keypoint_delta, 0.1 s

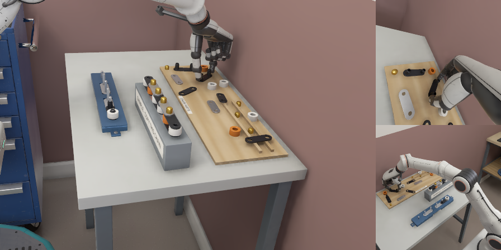R 99 506 1215, 7 100 -5, 57 0 82, 38, tips 21 26 177, 22 107 178, 9 62 98, -14 57 87, -30 57 79. Base. Camera 1392, 4 51 86, 100 -8 0

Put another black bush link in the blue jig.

R500500500509500513491500488t501511499i501490499m500500496r500501496l500501497 B500500500
